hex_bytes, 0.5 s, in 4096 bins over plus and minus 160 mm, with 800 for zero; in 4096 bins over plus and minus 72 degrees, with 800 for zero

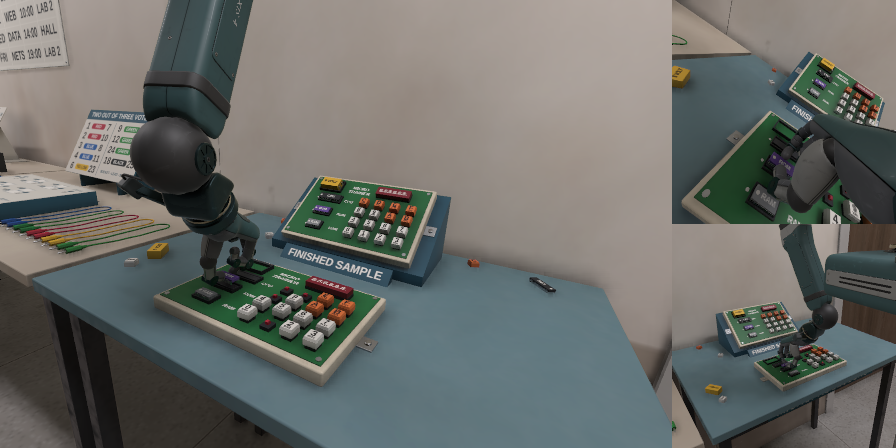R -154 239 464, -17 98 10, 48 0 88, 5, tips 18 32 107, 18 59 109, 6 45 63. Base. Camera 272, 2 29 96, 100 -5 0

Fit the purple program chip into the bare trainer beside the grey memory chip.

7E27F986F80B7F47F4FFF800800800800800800800800800800800800
